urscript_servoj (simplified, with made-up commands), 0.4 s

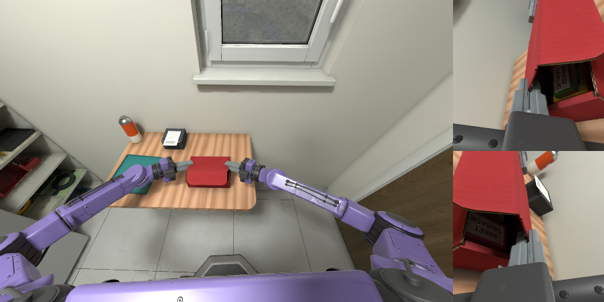R joints 36 49 114 107 -71 -8 -121, 523 -27 101, 50 83 -22, 43 -2 90, 4. L joints 37 62 117 98 -15 -35 -160, 533 146 100, 40 -89 -23, -43 4 -90, 4. Torso joints 723. Base. Camera 126 -3 675, 64 -3 -77, -4 -100 0
right: servoj([0.6313, 0.8624, 1.9858, 1.8658, -1.2382, -0.1375, -2.1083])
right: rq_move(245)
left: servoj([0.6424, 1.0790, 2.0450, 1.7188, -0.2538, -0.6114, -2.7908])
left: rq_move(244)
set_torso([0.723])
set_base([0.000, 0.000, 0.0000])

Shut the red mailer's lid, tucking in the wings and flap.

right: servoj([1.0557, 0.9040, 1.6179, 1.8516, -1.1249, -0.1608, -1.7163])
right: rq_move(133)
left: servoj([0.9246, 1.0901, 1.8259, 1.6955, -0.3671, -0.6816, -2.2862])
left: rq_move(136)
set_base([0.000, 0.000, -0.0003])
